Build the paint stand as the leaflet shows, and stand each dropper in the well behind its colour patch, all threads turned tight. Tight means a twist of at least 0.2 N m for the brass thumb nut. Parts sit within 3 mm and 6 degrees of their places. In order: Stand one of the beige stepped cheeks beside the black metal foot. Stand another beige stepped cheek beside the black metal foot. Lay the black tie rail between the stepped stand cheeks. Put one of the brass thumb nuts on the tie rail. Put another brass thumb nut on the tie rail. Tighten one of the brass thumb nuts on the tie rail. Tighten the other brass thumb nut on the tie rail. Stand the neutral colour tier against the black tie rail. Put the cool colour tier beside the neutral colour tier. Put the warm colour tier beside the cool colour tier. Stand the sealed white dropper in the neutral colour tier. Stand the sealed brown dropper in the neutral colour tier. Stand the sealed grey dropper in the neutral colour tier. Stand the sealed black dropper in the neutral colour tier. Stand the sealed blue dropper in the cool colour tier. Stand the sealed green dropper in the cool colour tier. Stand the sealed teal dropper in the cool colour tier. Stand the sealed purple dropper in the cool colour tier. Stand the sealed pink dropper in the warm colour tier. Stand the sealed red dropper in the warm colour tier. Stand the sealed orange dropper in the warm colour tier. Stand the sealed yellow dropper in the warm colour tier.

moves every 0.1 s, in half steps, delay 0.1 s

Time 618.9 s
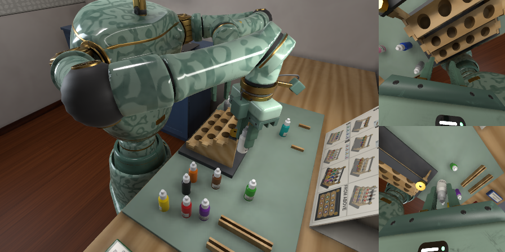C539 R538586345500600500537500407024e473537319 L532601415502599488405499470036e574551483

R525490608500552500500 L529496561492570500500
R526502613501554498500 L529498561491570501500
R526506613501554498500 L527508554491564501500
R524508610503552499500 L521524546493552502500
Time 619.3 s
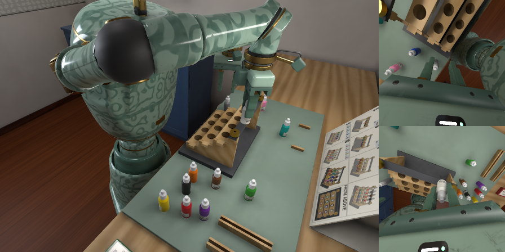C539 R544580370500600499497499400024e483527332 L540599429493598480404498526036e571561505

R524512610503554499500 L513534531496536501500
R527514609501554498500 L507532517498518499500
R522526593501544498500 L503522505500508500500
R513544560501528498500
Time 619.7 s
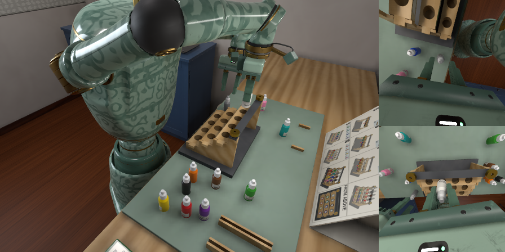C539 R550583393500600500459500409024e493522349 L543605436486597479414499552036e567568517

R506550529503514499500 L498502499
R503538511503506499500
R501520504
R499506504
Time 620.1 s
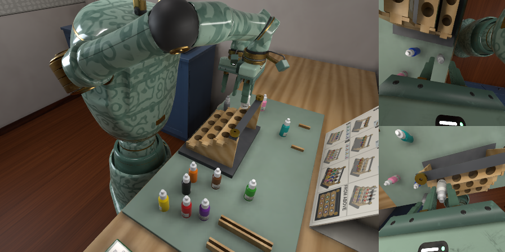C539 R552592402500600500447500415024e497525355 L543607436486597479415499553036e567569517

L498498499
hold
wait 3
R499498497
hold
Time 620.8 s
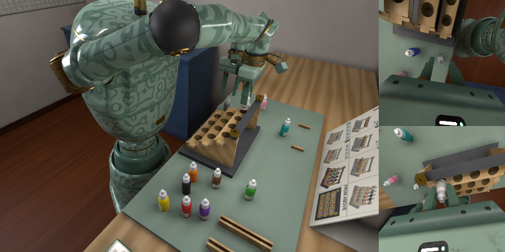C539 R552593402500600500447501415024e497525355 L543607436486597479415499553036e567569517

hold
hold
R500508500
R502516501
R499522502
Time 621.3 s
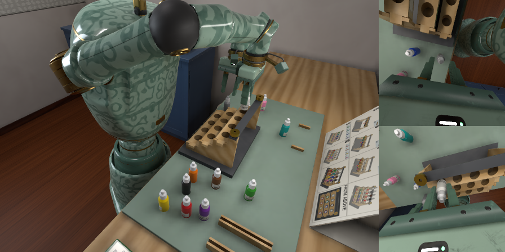C539 R552593402500600500447501415024e497525355 L543607436486597479415499553036e567569517

R499522502
R497516501
hold
hold
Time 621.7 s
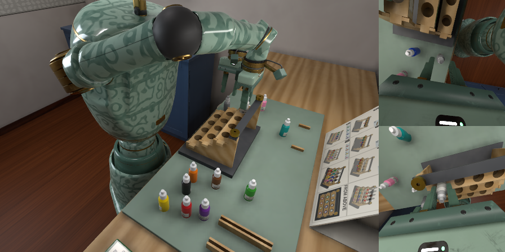C539 R552597402500600500447501415024e498528355 L543607436486597479415499553036e567569517

hold
R500506500
R500512500
R500514500
R498512499500500500512
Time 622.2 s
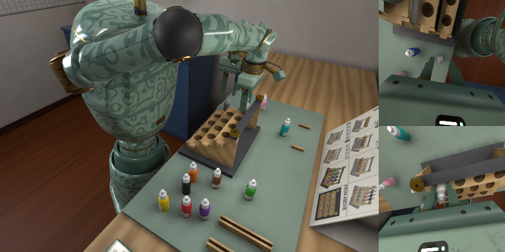C539 R552599402500600500447501415024e499529355 L543607436486597479415499553036e567569517

hold
R499502502
R499500502
R498494499
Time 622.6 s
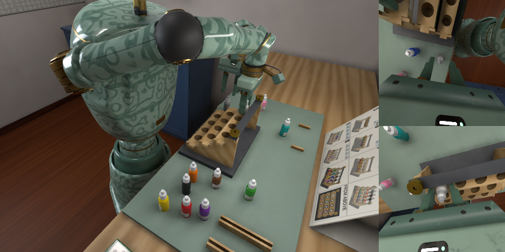C539 R552601402500600500447500415036e499529354 L543607436486597479415499553036e567569517

R499472497
R497444495
R491418482
R480410462
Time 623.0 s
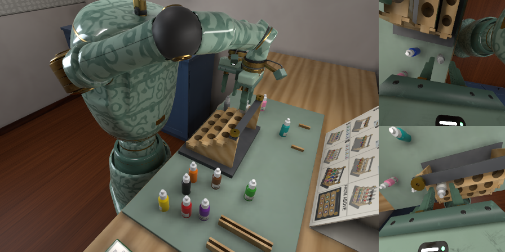C539 R552595401500600500447501415036e498527354 L543607436486597479415499553036e567569517

R467436431
R454474404
R448496390
R447500387
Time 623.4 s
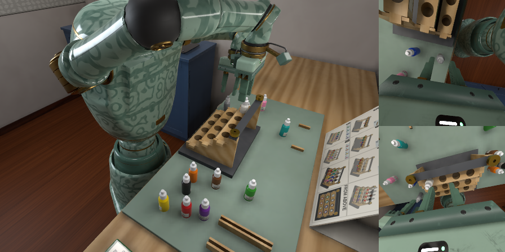C539 R546582388501600501447501415036e488520344 L543607436486597479415499553036e567569517

R446502389
R446502389
R446504389
R449514394
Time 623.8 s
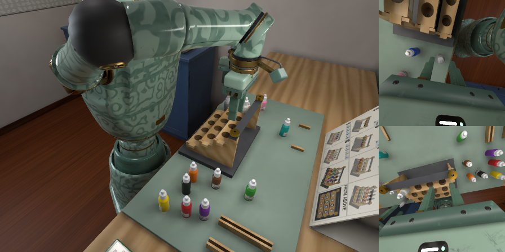C539 R535582365501600501447501415036e473521327 L543607436486597479415499553036e567569517

R458548414
R468582436
R480596458
R487586475
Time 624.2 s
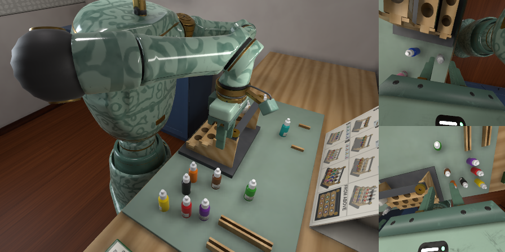C539 R527589348501600501447501415036e461529316 L543607436486597479415499553036e567569517

R491562489
R495538494
R498516499
hold
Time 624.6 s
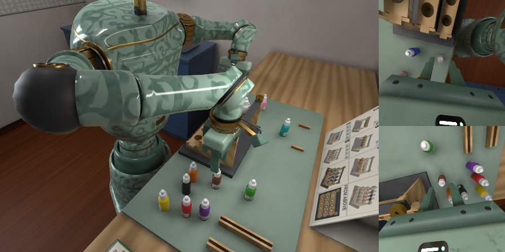C539 R525606343500600500447500415036e460537312 L543607436486597479415499553036e567569517

hold
R500520500
R502544501
R502558501
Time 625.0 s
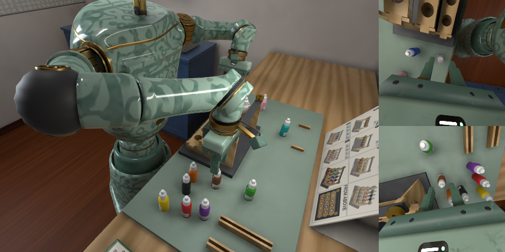C539 R525608343500600500447500415036e461538312 L543607436486597479415499553036e567569517

R500554500
R498540499
R497526501
R499512502
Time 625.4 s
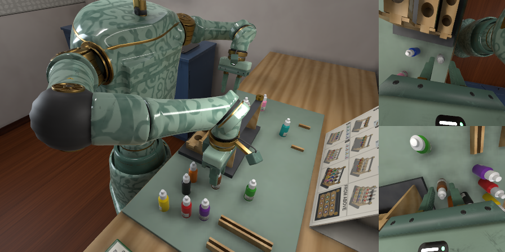C539 R525619343500600500447500415036e463545311 L543607436486597479415499553036e567569517

hold
hold
R498498499
R498500499501500498485
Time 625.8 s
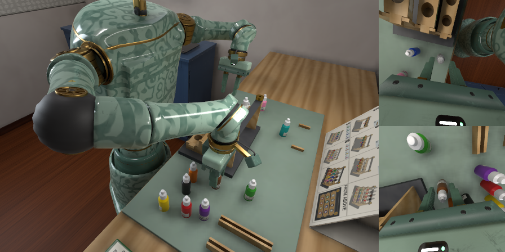C539 R525620343500600500447500415036e463546311 L543607436486597479415499553036e567569517

hold
R499498502500500500500
R499498502499500502494
R500496500
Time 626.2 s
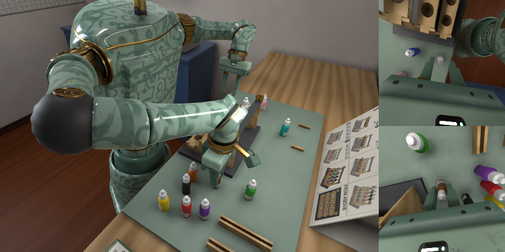C539 R525620343501600500447500415024e463546311 L543607436486597479415499553036e567569517

R499478502
R501456504
R503426509
R505406516
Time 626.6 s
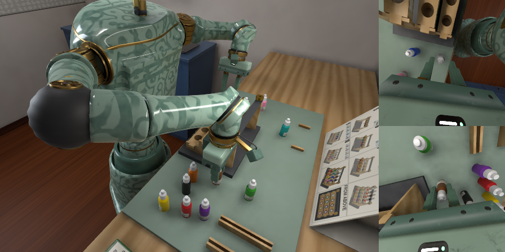C539 R525614344500600500447500415024e462543312 L543607436486597479415499553036e567569517

R509390526
R511384533
R514382542
R519392552
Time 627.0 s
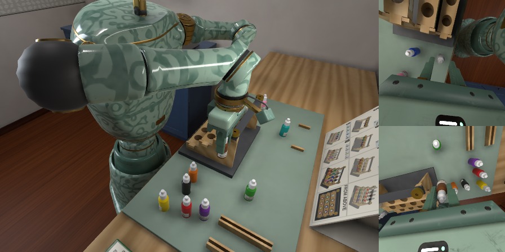C539 R527591350501600500447500415024e462531316 L543607436486597479415499553036e567569517

R529426576
R538468602
R542506614
R540528609
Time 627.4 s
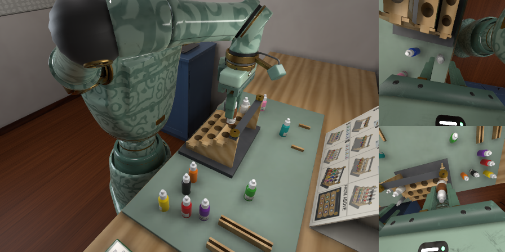C539 R534579367500600500447500415024e471519327 L543607436486597479415499553036e567569517

R526550577
R514562542
R505554516
R502534507
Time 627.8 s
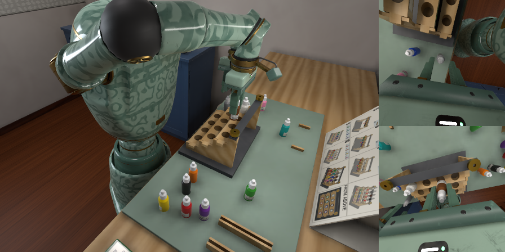C539 R539589381500600500447500415024e483521336 L543607436486597479415499553036e567569517

R499514502
hold
hold
hold
R500510500 L502522501
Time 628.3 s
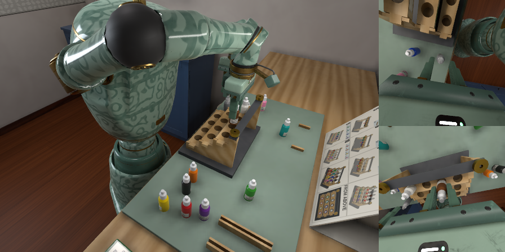C539 R539592381500600500447500415024e484524336 L543607436486597479415499553036e567569517

R500518500 L502542501
R500524500 L502554501
R498522499 L500552500
R497514501 L499540502
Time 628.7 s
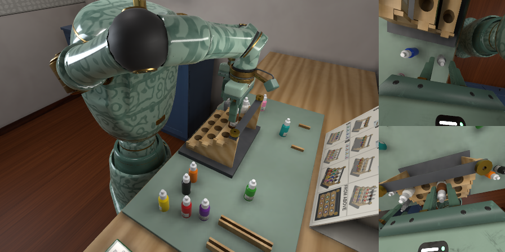C539 R540596381500600500447500415024e485526335 L543614436486597479415499553036e566573518

L499524502
L499512502
hold
hold
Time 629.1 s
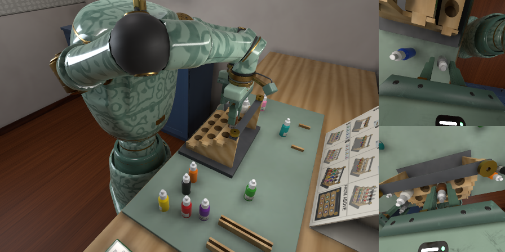C539 R540598381500600500447500415024e486527335 L544620436486597479415499553036e564576519

hold
R500506500
R500514500
R497516501
R497512501500500500512 L498498499500500500485
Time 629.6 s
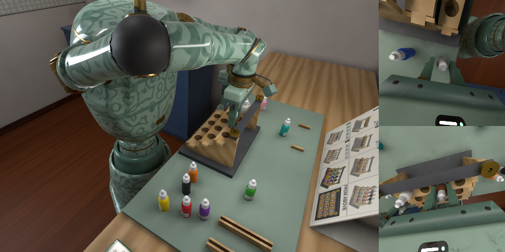C539 R540599381500600500447500415024e486528335 L543620436486597479415499553036e564576519

hold
hold
L500500500
hold
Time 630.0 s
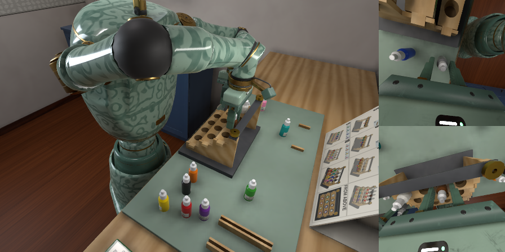C539 R540601381500600500447500415036e486528335 L543620436486597479415499553036e564576519

hold
R500500500 L500500500500500500494
hold
R498496499 L498496499
R498474499 L500484494500494500500
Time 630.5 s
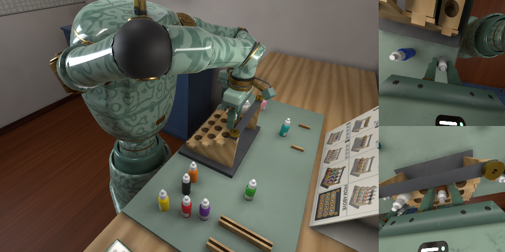C539 R540601381500600500447500415036e486529335 L543620436486597479415499553024e564576519

R497448497501502498500 L498468487500486500500
R490422486501508498500 L499452475500474500500
R477414474500514500500 L499440462500464500500
R457442449499526502500 L500432452500456500500
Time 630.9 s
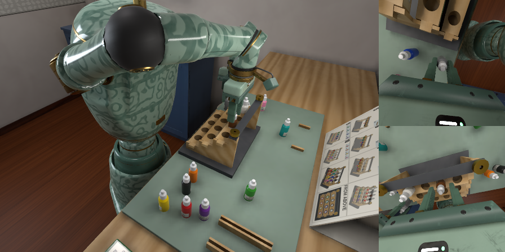C539 R539591380501600501445501417036e483523334 L544615434488597478410499544024e567573516

R440486429499536502500 L501428450500452500500
R433522419500542500500 L500430446500448500500
R431538418500542500500 L501434444500446500500
R433544420499542502500 L501436444500444500500e512434428
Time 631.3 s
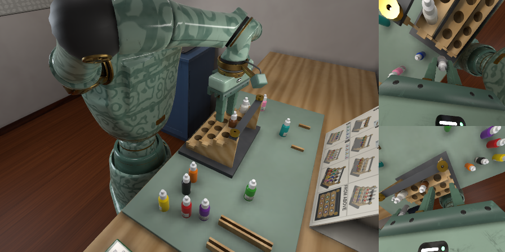C539 R528586367501600501427501431036e469518326 L544600423496597476401498511024e572563503

R434544423499542502500 L501438444500442500500e505430430
R433544425499542502500 L501440444500442500500e497428428
R433544425498540499500 L501442444498444499500
R443544434498534499500 L499450441498442499500
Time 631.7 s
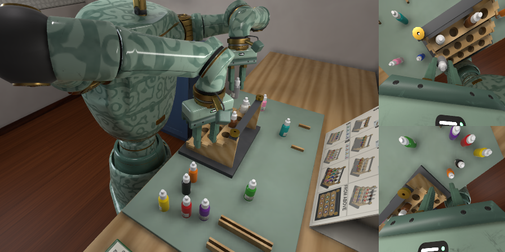C539 R516594352501600501411501454036e452523316 L544589413505597477403499475024e573548487

R455544448499528502500e445544468 L499464441500438500500
R474538469499518502500e472544477 L501502444500440500500
R486530483e487526488 L502536446498444499500
R497514495498502499500e497506497 L501552456498456499500
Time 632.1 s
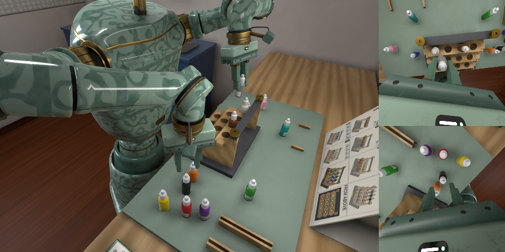C539 R505605339501600500403501476036e441531309 L544581399515597483426500432024e569534473

Re502500501 L501550471498468499500
L499538483498480499500
R497500501 L499524489498490499500
hold
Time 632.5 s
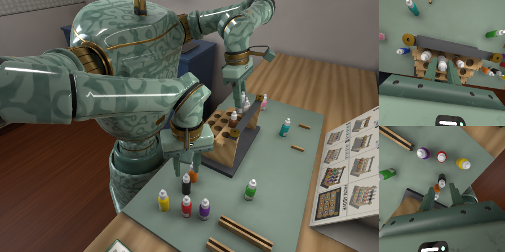C539 R504607338501600500403501477036e440532309 L544591392519597487445500416024e567536463

hold
L499500502499500502500
L499500502
R500502500 L499500502
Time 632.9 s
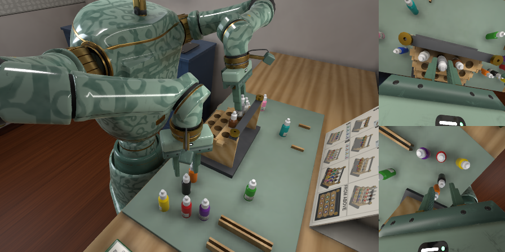C539 R504607338501600500403501477036e440532309 L544593391519597487447499415024e567536463

R500520500499502502500 L499508502
R500540500 L502518501
R502552501 L504524501
R500552500 L502524501
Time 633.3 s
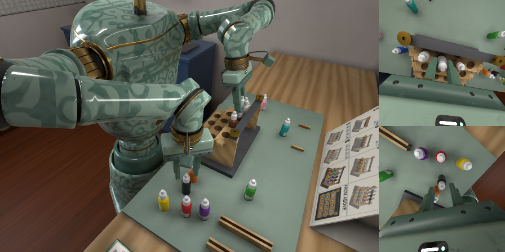C539 R504611338500600499402500478036e442534309 L545595391519597487447499415024e568538463

R497540501 L497514501
R499524502
R499510502
R500502500
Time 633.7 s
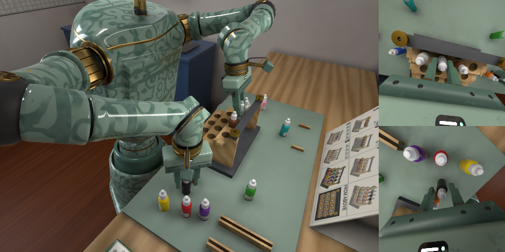C539 R504619338500600499402499478036e445538308 L545598391519597487447499415024e568540463

hold
L500500500
hold
L499508502
L499514502
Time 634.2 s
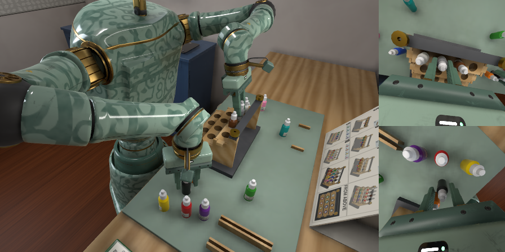C539 R505620338500600499402500478036e445539308 L545598391519597487447499415024e568540463

L500516500
R499500502502500501485 L500512500500500500512
hold
R498500499500500500500
